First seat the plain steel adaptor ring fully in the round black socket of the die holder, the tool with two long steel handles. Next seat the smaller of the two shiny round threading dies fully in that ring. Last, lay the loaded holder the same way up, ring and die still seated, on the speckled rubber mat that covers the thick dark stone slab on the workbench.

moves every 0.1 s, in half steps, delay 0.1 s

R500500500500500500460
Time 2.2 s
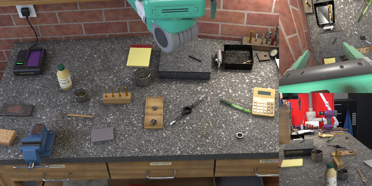C547 R551777619500600500498500400110e466730607

R503502494500500500460
R507508485500498500460
R512516468500496500460
R520524451500496500468
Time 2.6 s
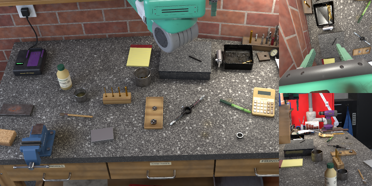C547 R552778617500600500498500400070e466730608

R527532434500496500500
R534540419500496500500e538516515
R538544408500494500500e545518519
R542546400498494500500e557522521
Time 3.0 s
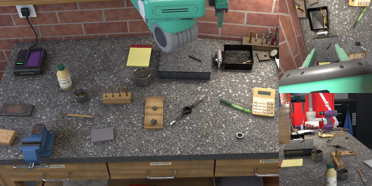C547 R558785603500600500502500400051e471733610

R544548398498494500500
R544550398
R542550396500496500500
R540548398500494498500
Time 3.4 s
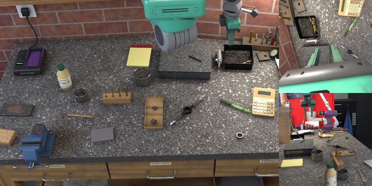C547 R567795583500600500505500400038e484739615

R537546395500494498500
R531546392498496500500e604538502
R523542390498496500500
R517540389500494500500
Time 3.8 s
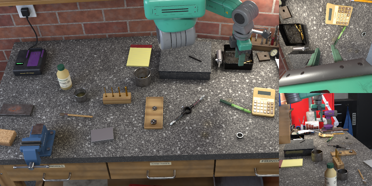C547 R574805562500600500509500400038e504747617

R508538385
R500536384500496500500
R490532384498494500500
R482530384498494500500
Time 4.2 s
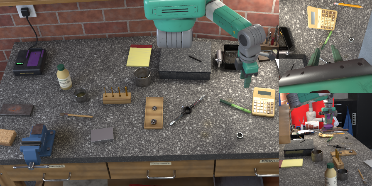C547 R575811542500600501512501401038e526756613

R476526390498496500500
R474524393500496500500e601528440
R475520408500494500500e596508443
R480516423e578510446
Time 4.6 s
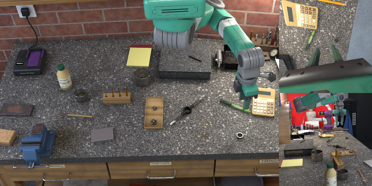C547 R571817517500600501516501401038e546766602

R482512444498496500500e549516457
R488508459498496500500e535508468
R492504476500496500500e528494481
R497502485e524484490
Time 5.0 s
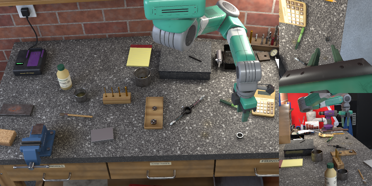C547 R568820506500600500519500402038e558768593

Re515484497
R500500498
hold
hold
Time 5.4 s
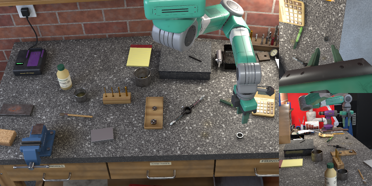C547 R568820505500600501520501402038e562766591

hold
Re504492503
Re522458504
Re540422502
Re550400495
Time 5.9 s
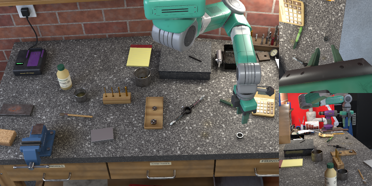C547 R568820505500600500520500402038e563763591

Re549396489
Re546392482
Re541394475
Re539396469
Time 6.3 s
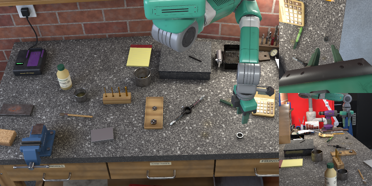C547 R568820505500600501520501402038e573743589

Re534398462
Re526412458
Re515442472
hold
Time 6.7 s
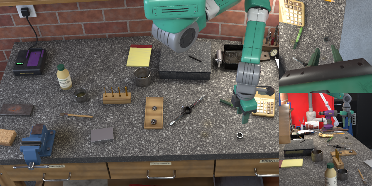C547 R568820505500600501520501402038e581723581

hold
hold
R500512500
R500524498
R498544498
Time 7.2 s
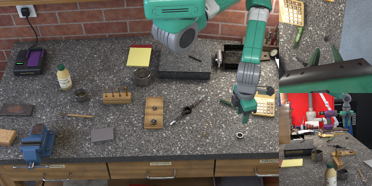C547 R568820505500600500520500402038e581721580

R501558496e510550492
R499566496
R501564496e509548485
R498550498
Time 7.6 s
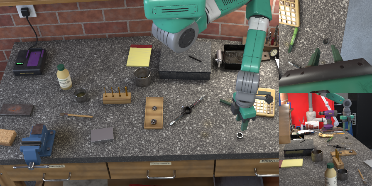C547 R568831504500600500520501402038e583730578

R500534498
R500520498
R500510500
R500504500
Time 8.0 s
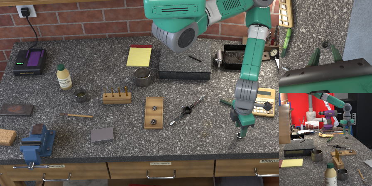C547 R568839504500600501520501402038e584736576

hold
hold
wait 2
R502510500
R502520500
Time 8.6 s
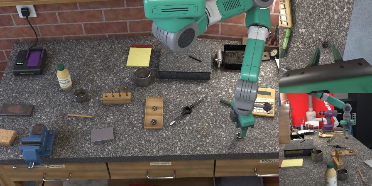C547 R568840504500600500520500402038e584737576

R502528500
R500528500
R500524502
R502518500
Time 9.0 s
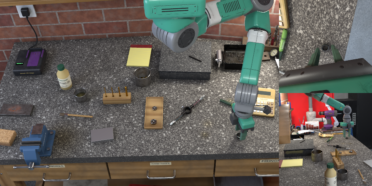C547 R568844504500600500520500402038e584741576

R500510500e503504496
R500506500e503502496
Re502498498
hold
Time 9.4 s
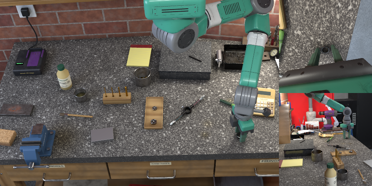C547 R568847504500600500520500402038e584742575

hold
R500502500500500500469
hold
R500500500
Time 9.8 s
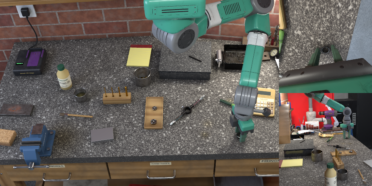C547 R568847504500600500520500402028e584742575

hold
R500494500
R500486500
R500472500
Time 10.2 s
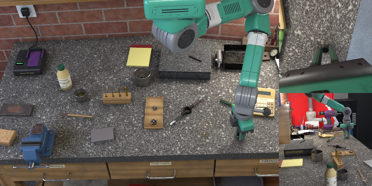C547 R568847504500600500520500402024e584742575

R500456500
R500450500
R500458500e501464506
R500474500e502474502
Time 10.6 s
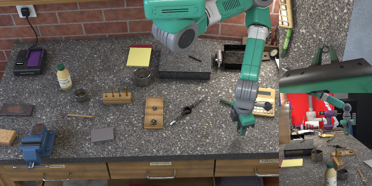C547 R568838504500600500520500402024e583737577

Re502486500
hold
hold
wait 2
B493500500
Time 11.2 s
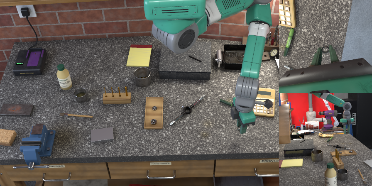C547 R568836504500600500520500402024e584733577

B482500500
B468500500
R498500500 B456500500
B446500500
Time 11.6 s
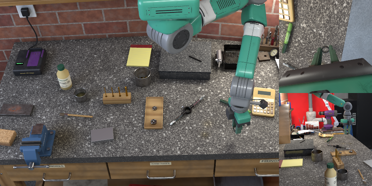C547 R562836504500600500520500402024e577733577

B438500500
B434500500
B433500500
B435500500
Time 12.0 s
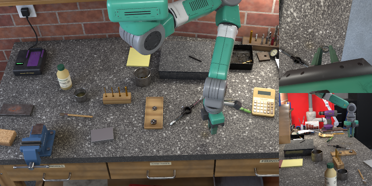C547 R537836505500600500520500402024e553733578

B439500500
B446500500
B455500500
B467500500
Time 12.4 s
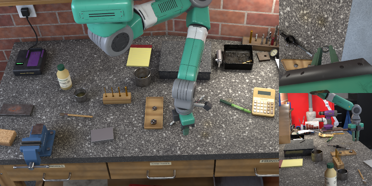C547 R514836505500600500520500402024e527733578

B480500500
hold
hold
hold
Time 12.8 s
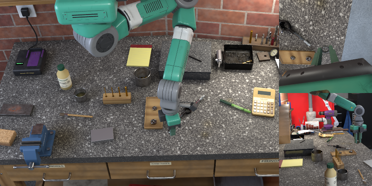C547 R501836506500600500520500402024e517733579

hold
hold
R506500509
R512500521
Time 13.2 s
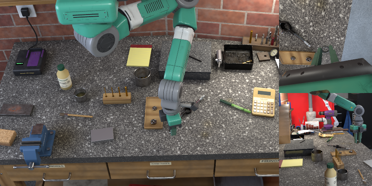C547 R502836506500600500520500402024e518733579

R523500539
R533500553
R542500569e465456546
R549500583e458450547
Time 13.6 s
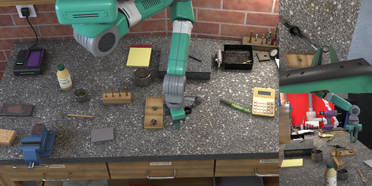C547 R507836514500600500520500402024e514730584

R552500587e454452550
R551498585e442478560
R543498573e447490551
R533500559
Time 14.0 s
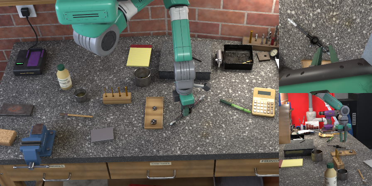C547 R517836531500600500520500402024e504721594

R527500542
R519500530e478506518
R511500516e480514519
R506500509e485516513
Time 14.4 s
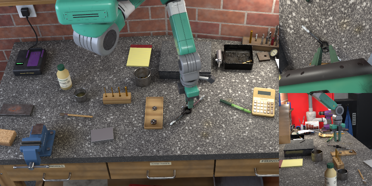C547 R522836539500600500520500402024e498720600

Re493508507
hold
hold
hold
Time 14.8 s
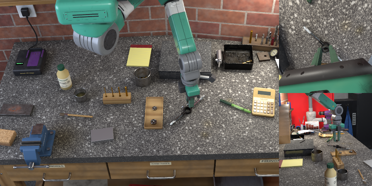C547 R522836540500600500520500402024e496722602

hold
R498510502502500488500
R496518501505500476500
R490524500506500471500
R490522498506500469500
